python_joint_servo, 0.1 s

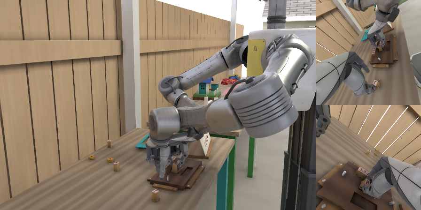R joints 63 18 -108 125 27 -115 150, 418 5 57, 9 -4 -100, 91 -40 9, 7, tips 16 34 134, 17 65 135, 7 48 68, -11 47 60. L joints 44 72 -71 131 67 -38 -6, 475 200 113, 0 0 -100, -27 96 0, 25, tips 14 -22 134, 16 -79 135, 7 -47 80, -11 -43 71. Torso joints 840. Base. Camera 448 1145 543, 3 -98 -21, -100 -3 -1
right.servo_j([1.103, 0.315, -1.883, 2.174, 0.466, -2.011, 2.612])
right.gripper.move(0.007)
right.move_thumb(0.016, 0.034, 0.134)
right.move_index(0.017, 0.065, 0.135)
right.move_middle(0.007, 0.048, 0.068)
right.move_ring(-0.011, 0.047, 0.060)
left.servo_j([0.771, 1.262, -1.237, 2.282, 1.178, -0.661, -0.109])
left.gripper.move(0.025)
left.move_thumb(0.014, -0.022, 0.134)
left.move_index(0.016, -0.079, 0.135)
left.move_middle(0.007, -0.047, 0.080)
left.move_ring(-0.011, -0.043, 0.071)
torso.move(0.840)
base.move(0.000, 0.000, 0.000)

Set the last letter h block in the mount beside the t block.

right.servo_j([1.097, 0.309, -1.887, 2.168, 0.462, -2.009, 2.612])
right.gripper.move(0.000)
right.move_thumb(0.017, 0.045, 0.131)
right.move_index(0.019, 0.056, 0.132)
right.move_ring(-0.011, 0.046, 0.061)
left.move_middle(0.007, -0.047, 0.079)
left.move_ring(-0.011, -0.044, 0.071)
